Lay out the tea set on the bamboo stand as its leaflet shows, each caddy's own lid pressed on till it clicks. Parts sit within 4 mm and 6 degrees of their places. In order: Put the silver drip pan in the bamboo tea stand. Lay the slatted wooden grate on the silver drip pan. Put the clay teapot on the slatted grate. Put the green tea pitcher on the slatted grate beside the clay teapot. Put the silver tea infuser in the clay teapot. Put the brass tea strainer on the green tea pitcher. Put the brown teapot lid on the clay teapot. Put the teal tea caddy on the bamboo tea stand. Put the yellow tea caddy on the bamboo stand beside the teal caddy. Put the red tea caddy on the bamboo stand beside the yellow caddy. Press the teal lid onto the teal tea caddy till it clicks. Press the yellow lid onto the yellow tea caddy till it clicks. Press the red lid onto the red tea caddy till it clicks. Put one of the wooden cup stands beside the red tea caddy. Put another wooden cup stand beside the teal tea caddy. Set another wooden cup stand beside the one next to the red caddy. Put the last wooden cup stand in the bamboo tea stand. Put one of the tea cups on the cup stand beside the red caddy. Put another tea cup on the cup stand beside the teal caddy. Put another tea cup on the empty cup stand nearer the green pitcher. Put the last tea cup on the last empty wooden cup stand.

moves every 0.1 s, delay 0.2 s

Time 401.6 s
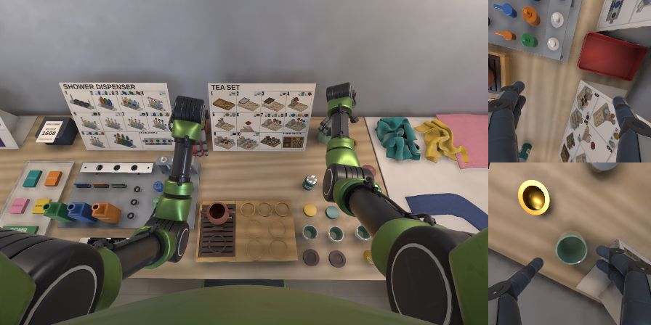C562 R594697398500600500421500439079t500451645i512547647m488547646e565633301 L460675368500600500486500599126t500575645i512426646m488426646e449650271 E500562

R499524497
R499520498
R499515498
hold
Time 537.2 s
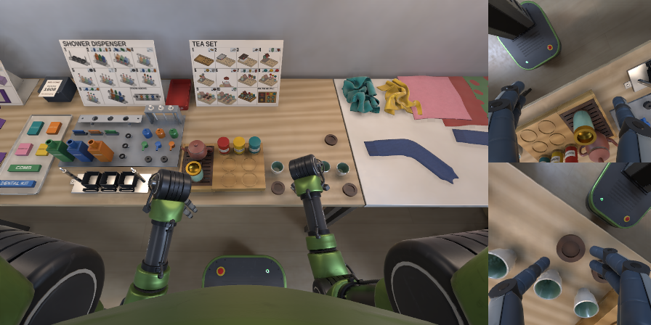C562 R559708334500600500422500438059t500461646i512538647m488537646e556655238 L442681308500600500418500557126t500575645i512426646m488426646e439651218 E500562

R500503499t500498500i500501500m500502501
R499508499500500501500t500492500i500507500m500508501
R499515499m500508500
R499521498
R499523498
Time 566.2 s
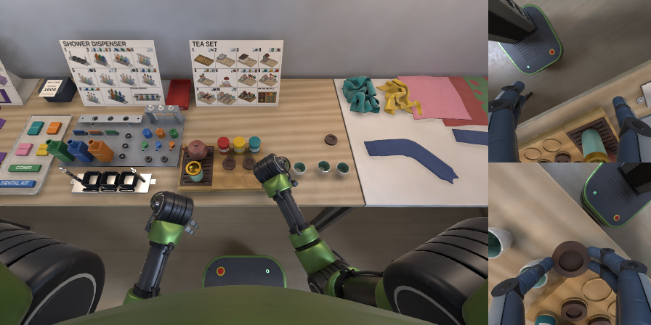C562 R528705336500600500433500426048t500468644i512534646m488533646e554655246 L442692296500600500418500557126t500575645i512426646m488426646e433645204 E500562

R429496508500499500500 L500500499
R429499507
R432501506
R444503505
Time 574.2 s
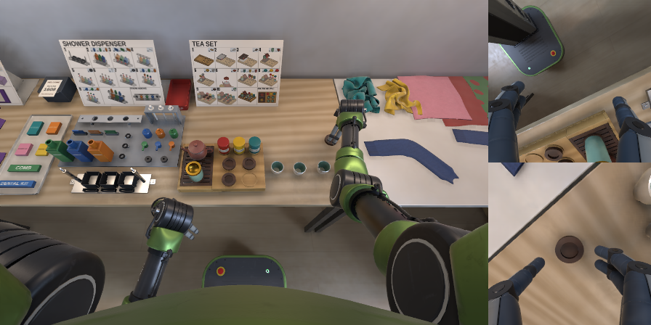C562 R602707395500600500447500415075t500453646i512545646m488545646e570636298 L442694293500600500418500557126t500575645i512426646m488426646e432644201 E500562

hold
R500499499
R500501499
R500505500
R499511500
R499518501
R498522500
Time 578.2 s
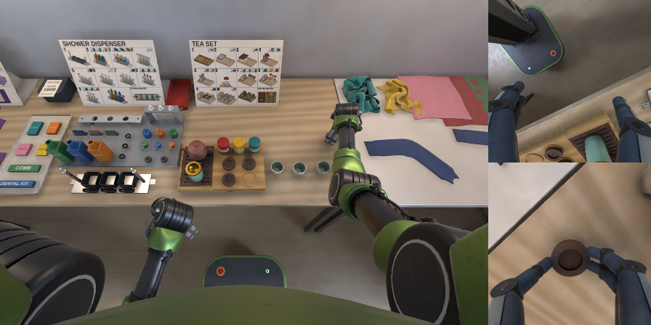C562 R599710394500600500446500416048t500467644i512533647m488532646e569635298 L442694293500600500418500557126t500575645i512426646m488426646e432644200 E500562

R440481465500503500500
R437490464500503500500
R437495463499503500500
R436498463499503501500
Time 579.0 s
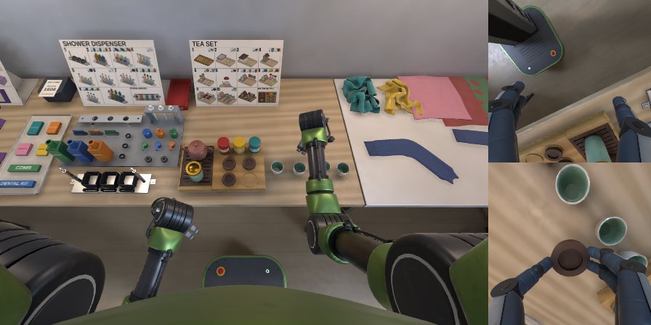C562 R565700375500600500441500420048t500467644i512533647m488532646e555649274 L442694293500600500418500557126t500575645i512426646m488426646e432644201 E500562

R437500463499503500500
R437500464499503501500
R437499464499503501500
R437500463
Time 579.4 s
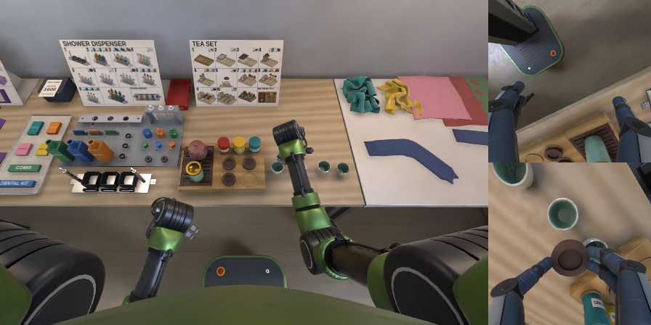C562 R542700362501600500438501422048t500467644i512533647m488532646e551652265 L442694293500600500418500557126t500575645i512426646m488426646e432644201 E500562

R438500463500503500500
R438501463
R440502465500503500500
R450503471
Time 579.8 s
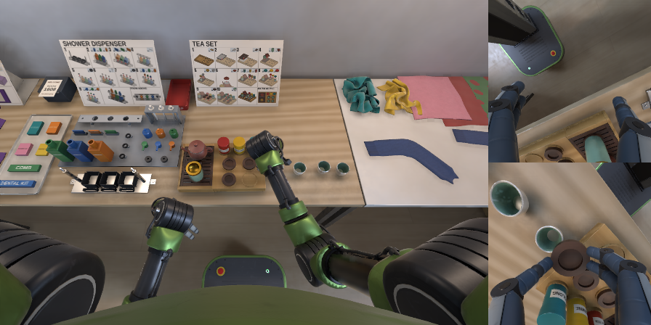C562 R522700351500600501435501424048t500467644i512533647m488532646e548653260 L442694293500600500418500557126t500575645i512426646m488426646e432644201 E500562

R463505479499502501500
R479504487
hold
hold
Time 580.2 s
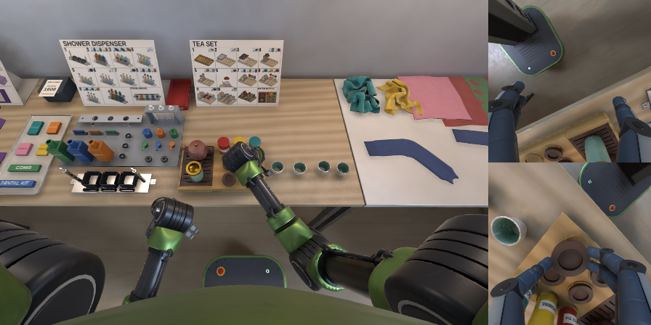C562 R508701343501600501433501425048t500467644i512533647m488532646e545653259 L443694294500600500418500557126t500575645i512426646m488426646e432644201 E500562

hold
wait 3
R501502499
R501506500
R501512500
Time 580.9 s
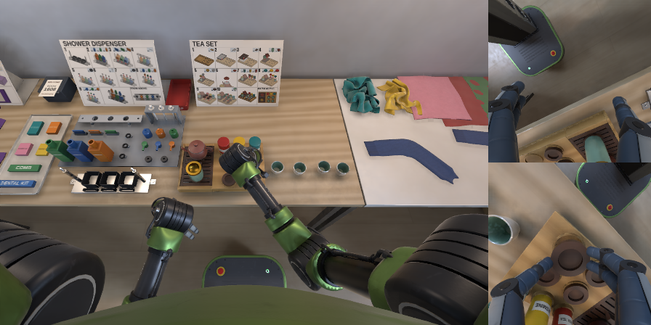C562 R505702341500600500433500426048t500467644i512533647m488532646e544653259 L442694293500600500418500557126t500575645i512426646m488426646e432644201 E500562

R501516500
R501516500
R501514500
R501510500
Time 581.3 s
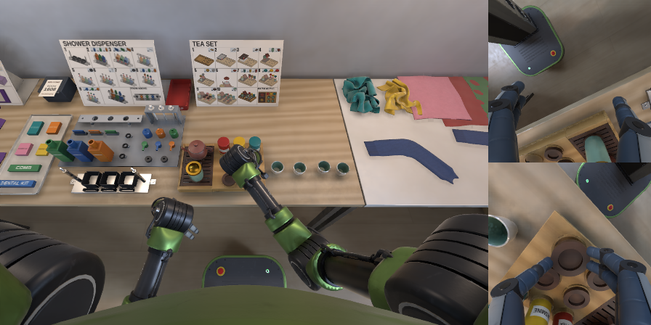C562 R505705341500600500433500426048t500467644i512533647m488532646e544653259 L442694293500600500418500557126t500575645i512426646m488426646e432644201 E500562

R500507499
hold
R500501499
hold
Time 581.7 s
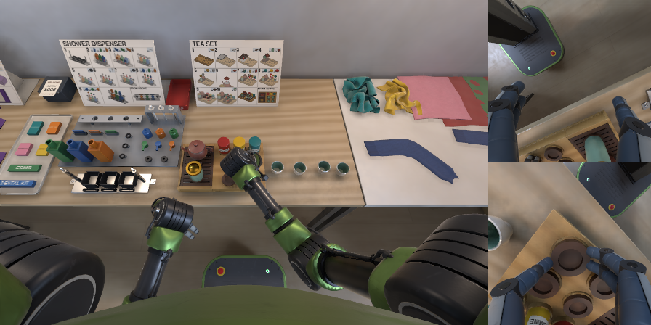C562 R505709342500600500433500426048t500467644i512533646m488532646e544653259 L442694293500600500418500557126t500575645i512426646m488426646e432644201 E500562

hold
R500500499
hold
hold
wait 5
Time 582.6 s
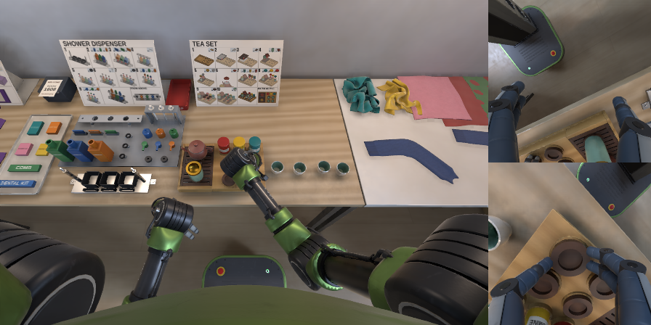C562 R505709342500600500433499426048t500467644i512532646m488531646e544653259 L442694294500600500418500557126t500575645i512426646m488426646e432644201 E500562

R501499500
Rt500511498i500489498m500490498
Rt500499500i500499500m500499500
Rt500499500i500501500m500501500
Rt500498500i500503500m500503500
Rt500498500i500504500m500504500
Rt500494500i500507500m500508500
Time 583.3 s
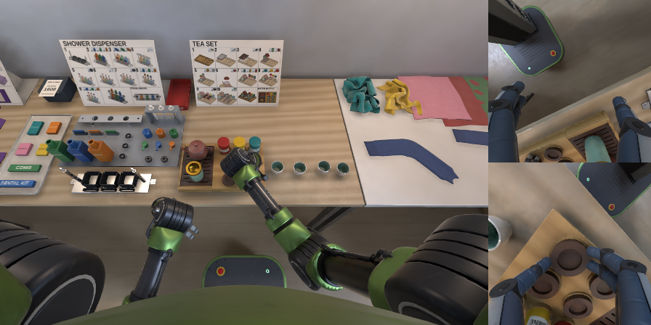C562 R505709342500600500433500426051t500465645i512533647m488532646e544653259 L442694293500600500418500557126t500575645i512426646m488426646e432644201 E500562

hold
Rt500496501
hold
hold
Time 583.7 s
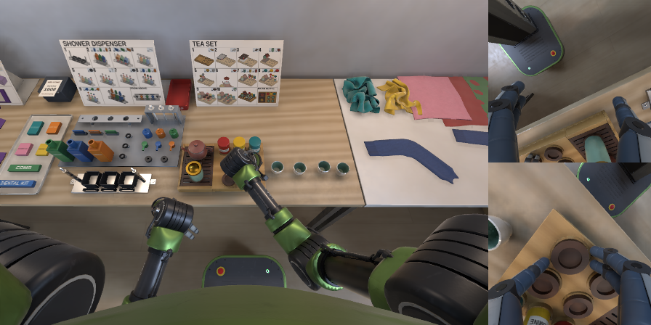C562 R505709342500600500433500426062t500460645i512539647m488539646e544653259 L442694294500600500418500557126t500575645i512426646m488426646e432644201 E500562

R500498499
R500496499
R500492499
R501488499
R501486498
R501487499
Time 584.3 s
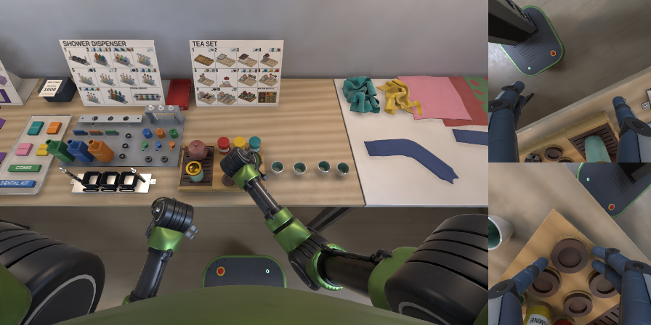C562 R505708342500600500433500426066t500458646i512541647m488541646e544653259 L442694293500600500418500557126t500575645i512426646m488426646e432644201 E500562

R500491499
R500495499
hold
hold
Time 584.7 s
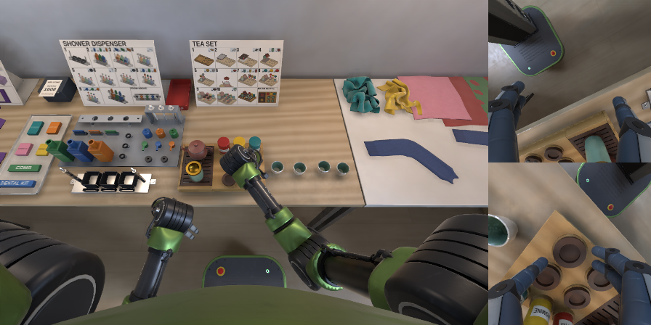C562 R505704341500600500433500426066t500458646i512541647m488541646e544653259 L442694294500600500418500557126t500575645i512426646m488426646e432644201 E500562

hold
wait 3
R501493499501499500500t500497500i500503500m500503501
R505487501501498500500
R518480507501493500500t500497500
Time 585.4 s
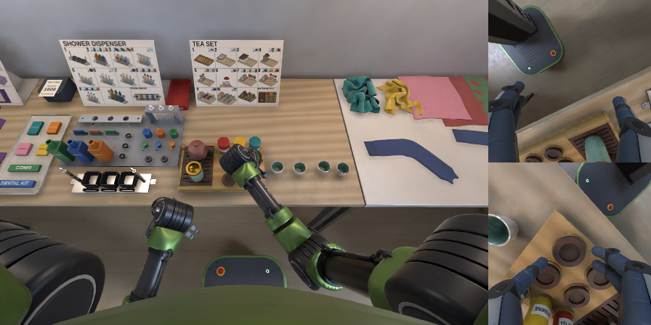C562 R505703341500600500433500426066t500458646i512541647m488541646e544653259 L442694293500600500418500557126t500575645i512426646m488426646e432644201 E500562

R534477515500488500500m500501500
R549481521500485500500
R558489525500484500500
R561500527500483500500
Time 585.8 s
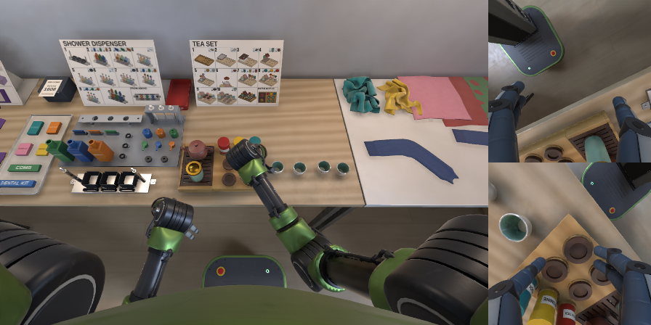C562 R511698344500600500440500420071t500455646i512544647m488544647e546653258 L443694294500600500418501557126t500575645i512426646m488426646e433644201 E500562

R559508526501483500500
R545515520501486499500
R530517512501489499500
R515513506
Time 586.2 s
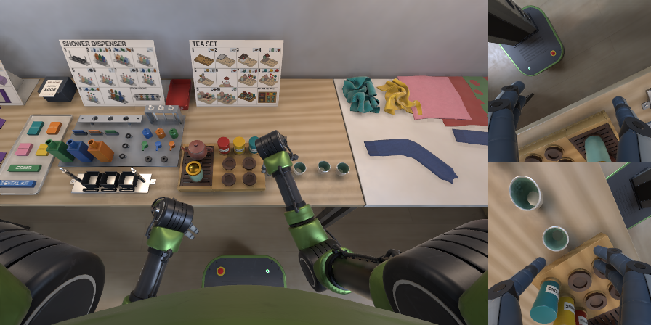C562 R529698353499600500455499411072t500455646i512544647m488544647e550654257 L442694293500600500418500557126t500575645i512426646m488426646e432644201 E500562

hold
hold
hold
R500500499
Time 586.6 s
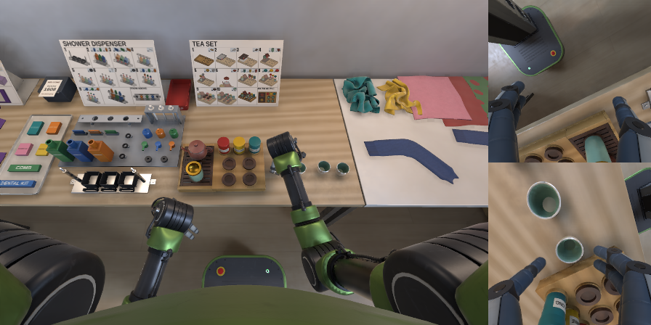C562 R535702356500600500462500407072t500455646i512544647m488544647e551654256 L442694293500600500418500557126t500575645i512426646m488426646e432644201 E500562

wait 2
R500503499
R500508499
R500515499
R500521499
R500524499
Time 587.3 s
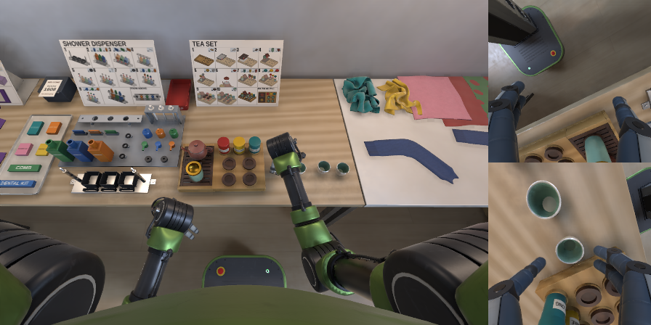C562 R535703356500600500462500407072t500455646i512544647m488544647e552654256 L442694293500600500418500557126t500575645i512426646m488426646e432644201 E500562

R500523499
R500518499
R500512499
R501507499
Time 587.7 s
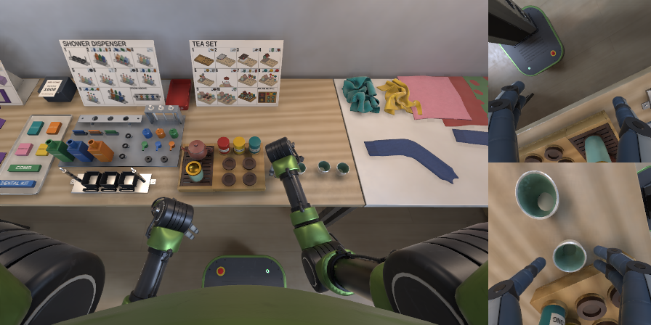C562 R535709356500600500462500407072t500455646i512544647m488544647e552654256 L442694293500600500418500557126t500575645i512426646m488426646e432644201 E500562

hold
hold
hold
hold
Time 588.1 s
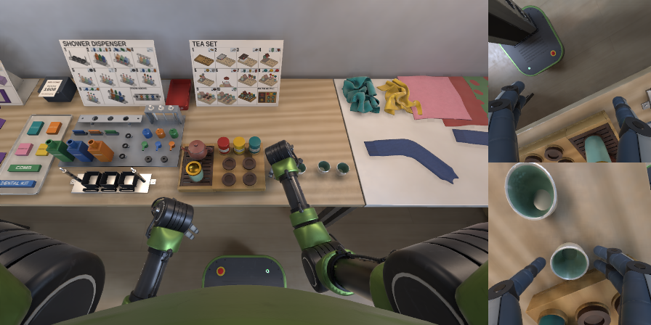C562 R535713356500600500462500408072t500455646i512544647m488544647e552654256 L442694293500600500418500557126t500575645i512426646m488426646e432644201 E500562

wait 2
Rt500505500i500495500m500495500
hold
Rt500505500i500495500
Rt500505500i500495500m500495500
Rt500505500i500495500m500495500
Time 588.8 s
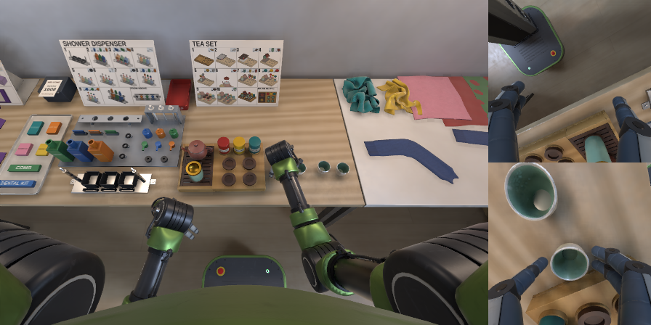C562 R535713356500600500462500408064t500459646i512540647m488540647e552654256 L442694293500600500418500557126t500575645i512426646m488426646e432644201 E500562

Rt500505500i500495500m500495500
Rt500505500i500495500m500495500
Rt500505500i500495500m500495500
Rt500505500i500495500m500494500
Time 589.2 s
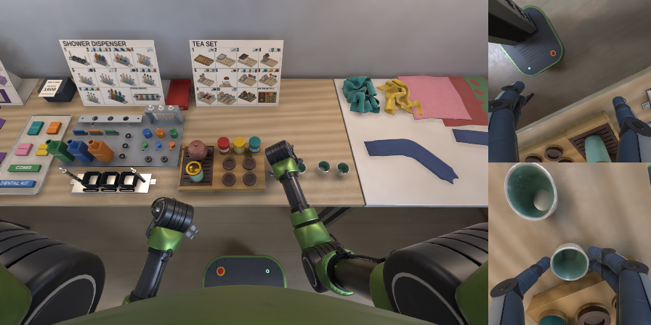C562 R535713356500600500462500408053t500464646i512535647m488535647e552654256 L442694293500600500418500557126t500575645i512426646m488426646e432644201 E500562

Rt500505500i500495500m500494500
Rt500501500i500499500m500499500
Rt500509497i500494498m500493498
Rt500519494i500487497m500486496
Rt500525491i500481495m500481494
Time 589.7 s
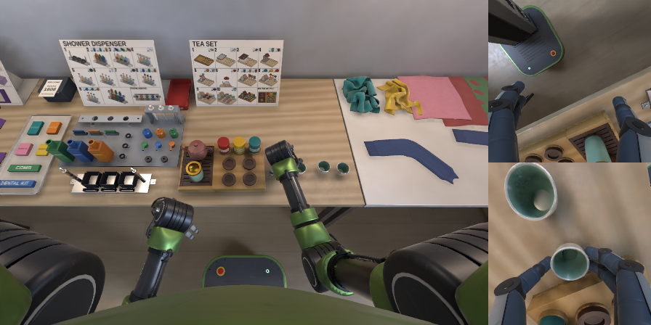C562 R535713356500600500462500408046t500468646i512531647m488531647e552654256 L442694293500600500418500557126t500575645i512426646m488426646e432644201 E500562

R500496499t500523492
R500491499i500481495m500480495
R497479499500503501500t500522493
R493464500499508501500
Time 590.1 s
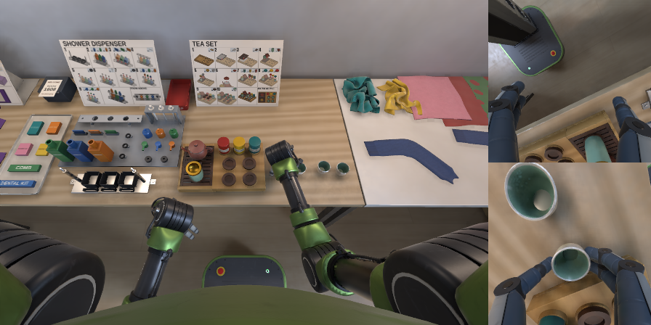C562 R535713356500600500462500408042t500471644i512530646m488531647e552654256 L442694293500600500418500557126t500575645i512426646m488426646e432644201 E500562

R481454501499515500500
R465452502500521500500
R449461502500525500500
R437472503500526500500
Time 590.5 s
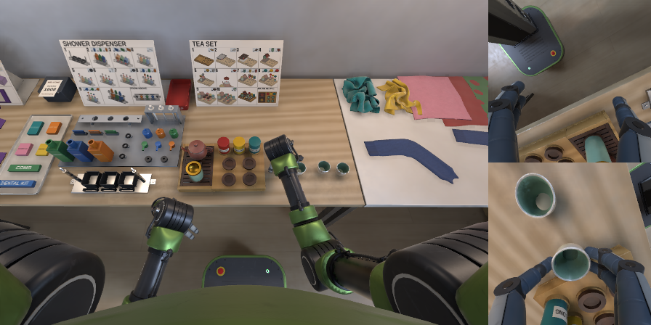C562 R533704356499600500456500410042t500471644i512530646m488531647e551654258 L442694294500600500418500557126t500575645i512426646m488426646e432644201 E500562

R431484503500525500500
R428491503499524500500
R427496503500522500500
R428499503500522500500
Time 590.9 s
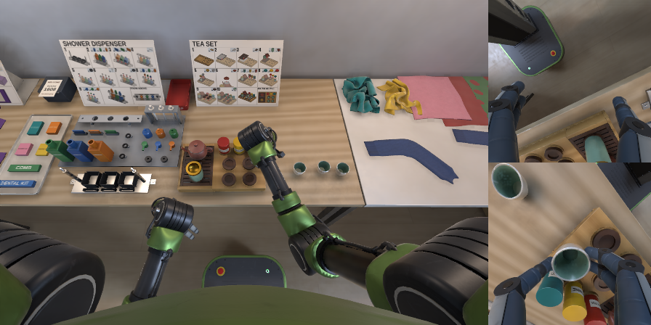C562 R518695357499600500436500423042t500471644i512530646m488531647e543651268 L442694293500600500418500557126t500575645i512426646m488426646e432644201 E500562

R435501502500520500500
R449502501500516500500
R466502500500511500500
R483501500
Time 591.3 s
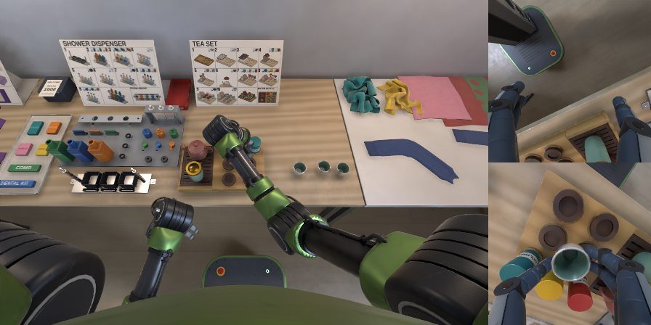C562 R492694358500600500417500444042t500471644i512530646m488531647e529644279 L442694293500600500418500557126t500575645i512426646m488426646e432644201 E500562

hold
hold
hold
hold
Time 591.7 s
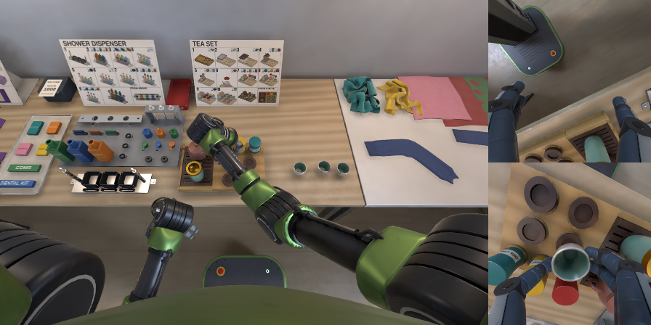C562 R484694358500600500412500453042t500471644i512530646m488531647e523640283 L443694293500600500418501557126t500575645i512426646m488426646e433644201 E500562

hold
hold
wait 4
R502503499
R502507499
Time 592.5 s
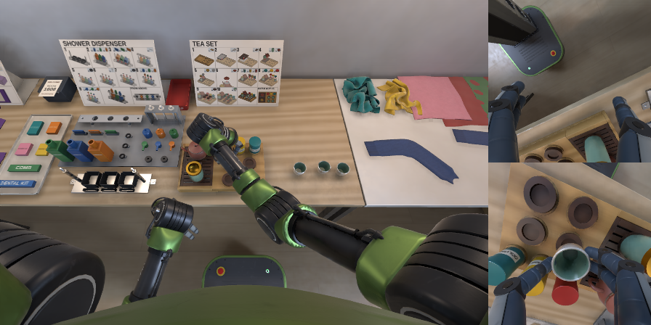C562 R484694358500600500412500453042t500471644i512530646m488531647e523639283 L443694293500600500418501557126t500575645i512426646m488426646e432644201 E500562

R503513499
R503517499
R502518499
R501516499
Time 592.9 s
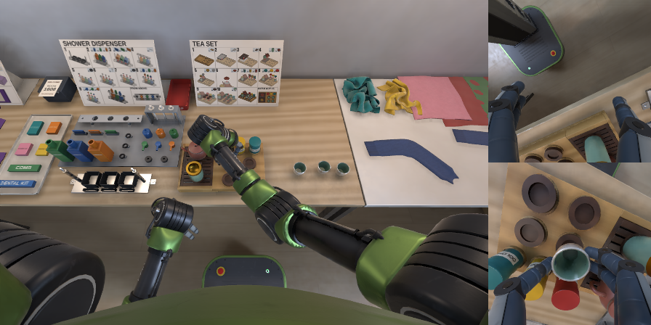C562 R484697358500600500412500453042t500471644i512530646m488531647e523640283 L443694293500600500418501557126t500575645i512426646m488426646e432644201 E500562

R501512499
R501508499
hold
Rt500521494i500480495m500479494
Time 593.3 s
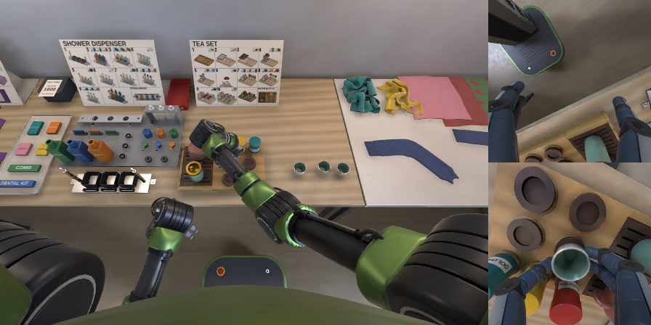C562 R484702358500600500412500453042t500471644i512530646m488531647e523640283 L443694293500600500418501557126t500575645i512426646m488426646e432644201 E500562

hold
hold
R501500499t500511498i500490498m500489498
Rt500501500i500501500m500500501
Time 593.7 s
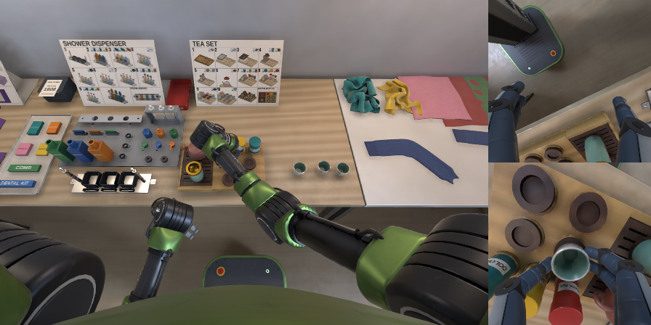C562 R484703358500600500412500453042t500471645i512530646m488530646e523640283 L443694293500600500418501557126t500575645i512426646m488426646e432644201 E500562

Rt500499500i500502500m500502500
Rt500498499i500503500m500503500
Rt500497500i500503500m500504500
Rt500492500i500508500m500508500
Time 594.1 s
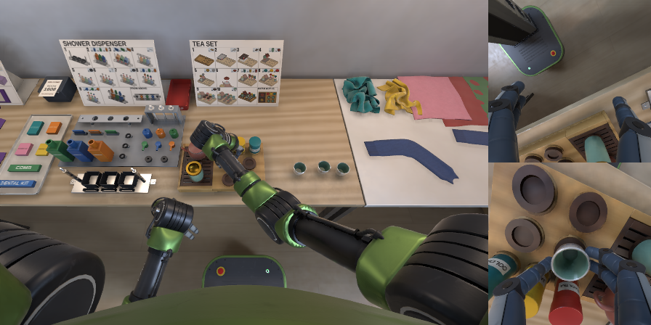C562 R484703358500600500412500453046t500469645i512532646m488532647e523640283 L443694293500600500418501557126t500575645i512426646m488426646e432644201 E500562

Rt500492501i500507500m500506500
Ri500505500
hold
hold
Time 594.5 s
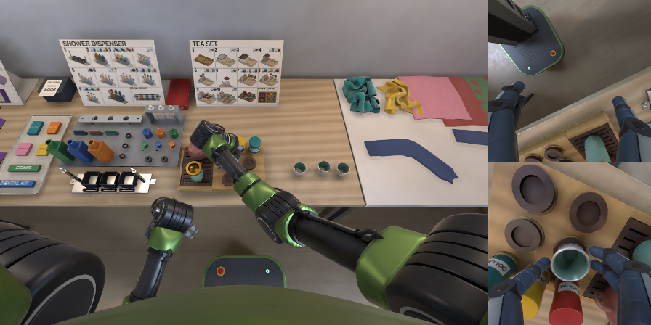C562 R484703358500600500412500453060t500461645i512538646m488539647e523640283 L443694293500600500418501557126t500575645i512426646m488426646e432644201 E500562

R501496499
R501491499
R506481499
R514469499500499500500
R530464498500498500500
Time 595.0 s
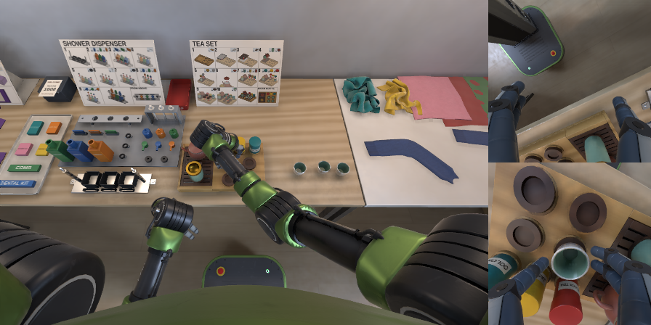C562 R484702358500600500412500453062t500460645i512539646m488539647e523640283 L443694293500600500418501557126t500575645i512426646m488426646e432644201 E500562

R548469497500497500500
R563478495500496500500
R571487495500496500500
R574493494500496500500
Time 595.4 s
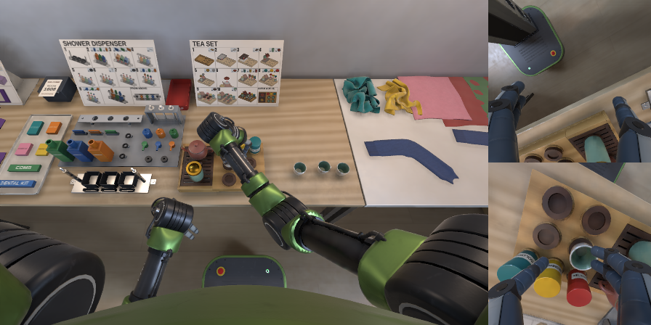C562 R494692358500600500413500451062t500460645i512539646m488539647e528643280 L443694293501600500418501557126t500575645i512426646m488426646e433644201 E500562

R575497494500496500500
R575499494500496499500
R575500495500496499500
R575502495500496499500
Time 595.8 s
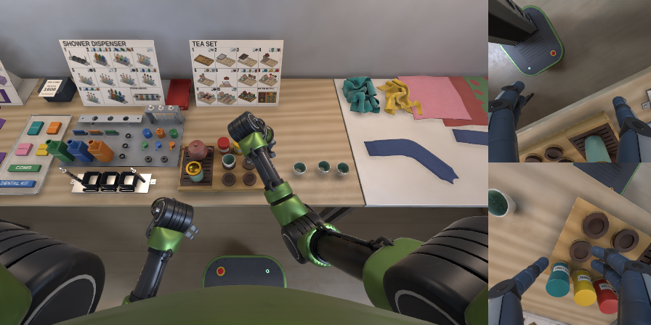C562 R517690357499600500415499447062t500460645i512539646m488539647e540649272 L442694293500600500418501557126t500575645i512426646m488426646e432644201 E500562

R574505495500496500500
R572512495500496500500
R567522495500495500500
R555529495500496499500
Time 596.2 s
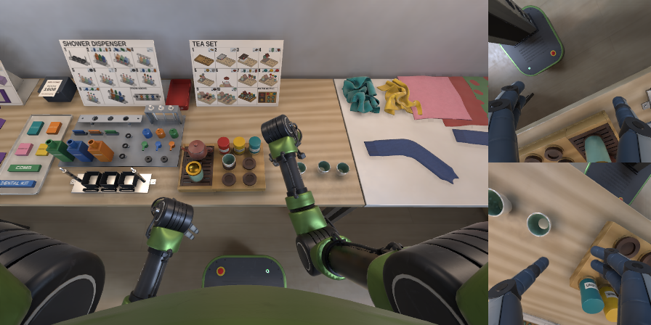C562 R541691356499600500418499443062t500460645i512539646m488539647e549652265 L442694293500600500418501557126t500575645i512426646m488426646e432644201 E500562

R537531496501497499500
R520525497501498499500
R508515498
hold
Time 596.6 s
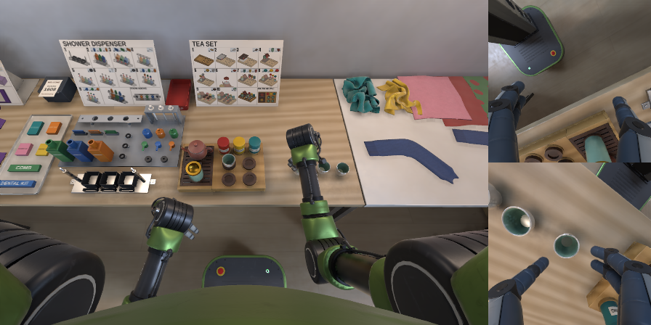C562 R557699355499600499421499439062t500460645i512539646m488539647e553653259 L442694293500600500418500557126t500575645i512426646m488426646e432644201 E500562

hold
hold
hold
hold
hold
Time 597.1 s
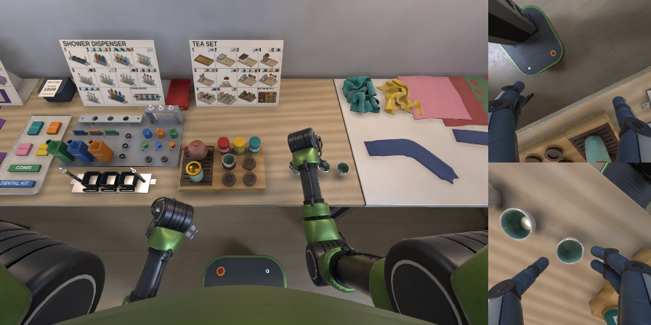C562 R559702354500600500421500439062t500460645i512539646m488539647e554654258 L442694293500600500418500557126t500575645i512426646m488426646e432644201 E500562

hold
hold
hold
R499499499
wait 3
R500503500t500496500i500504500m500504500
R500508500t500495500i500505500m500505500
R500515500
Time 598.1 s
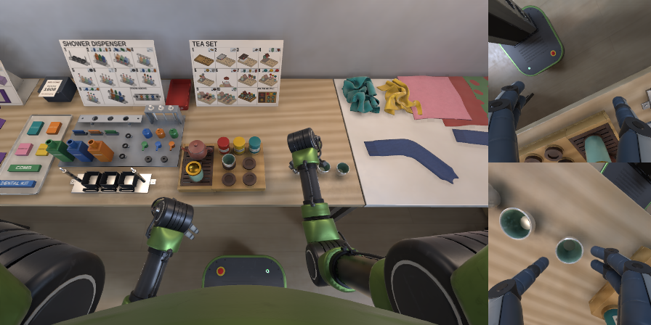C562 R559702354500600500421500439063t500460645i512539646m488539647e554654258 L442694293500600500418500557126t500575645i512426646m488426646e432644201 E500562

R499520500
R499523499
R499522499
R500518499
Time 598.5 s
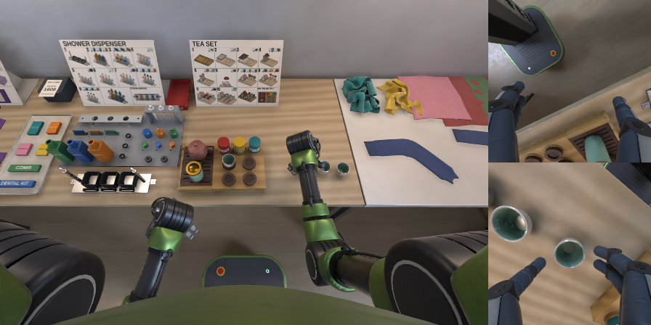C562 R558707355500600500421500439072t500455645i512544646m488544647e554654258 L442694293500600500418500557126t500575645i512426646m488426646e432644201 E500562

R500512499
R501506499
hold
hold
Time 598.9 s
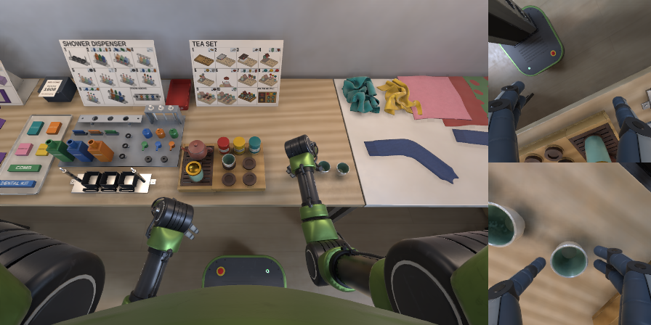C562 R558713355500600500421500439072t500455645i512544646m488544647e554654258 L442694293500600500418500557126t500575645i512426646m488426646e432644201 E500562

R500500499
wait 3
Rt500504500i500496500m500496500
Rt500505500i500495500m500495500
Rt500505500i500495500
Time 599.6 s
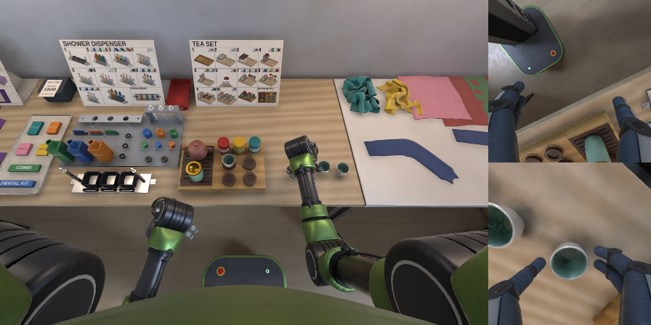C562 R558713355500600500421500439072t500455645i512544646m488544647e554654258 L442694293500600500418500557126t500575645i512426646m488426646e432644201 E500562

Rt500505500i500495500m500495500
Rt500505500i500495500m500495500
Rt500505500i500495500m500495500
Rt500505500i500495500m500495500
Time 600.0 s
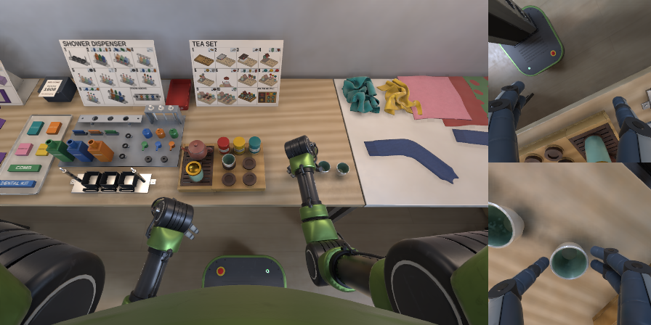C562 R558713355500600500421500439060t500461646i512538646m488538647e554654258 L442694293500600500418500557126t500575645i512426646m488426646e432644201 E500562

Rt500505500i500495500m500495500
Rt500505500i500495500m500495500
Rt500505500i500495500m500495500
Rt500501500i500500501m500494500
